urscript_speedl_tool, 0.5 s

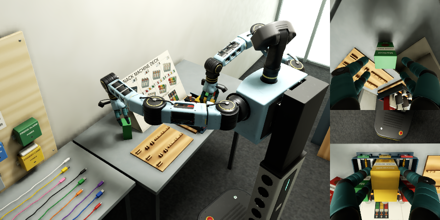R 240 1017 1332, -1 100 1, -59 0 -81, 52, tips 18 -34 131, 19 35 131, -19 35 131, -19 -34 131. L -198 1016 1201, 21 98 4, -19 0 98, 68, tips 19 42 131, 19 -42 131, -19 -41 131, -19 42 131. Base. Camera 1948, 0 63 78, 100 -1 0

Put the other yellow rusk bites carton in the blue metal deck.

speedl(in_tool([0.000, 0.000, 0.000, 0.00, 0.00, 0.00]), a=5) # right
rq_move(120) # right
set_thumb([0.000, -0.024, 0.002]) # right
set_index([0.000, 0.033, 0.003]) # right
set_middle([0.000, 0.033, 0.004]) # right
set_ring([0.000, -0.032, 0.003]) # right
speedl(in_tool([0.000, 0.000, 0.000, 0.00, 0.00, 0.00]), a=5) # left
rq_move(99) # left
set_thumb([0.000, 0.000, 0.000]) # left
set_index([0.000, 0.000, 0.000]) # left
set_middle([0.000, 0.000, 0.000]) # left
set_ring([0.000, 0.000, 0.000]) # left
set_base([0.000, 0.000, 0.000])
